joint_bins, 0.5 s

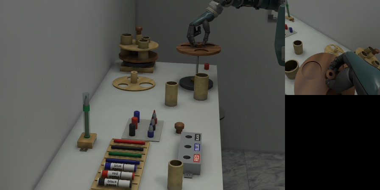R joints 82 65 -78 117 -92 56 -153, 494 -119 195, -14 23 -96, 86 51 0, 22, tips 15 26 124, 24 62 126, 6 62 125, -10 43 56, -22 42 51. Torso joints 716. Base. Camera -294 1729 723, 46 -81 -36, -86 -50 2

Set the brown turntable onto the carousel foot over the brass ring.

123 128 126 129 122 123 129 18 128 128 128 128 128 128 128 128 128 128 128 128 128 128 128 128 128 128 128
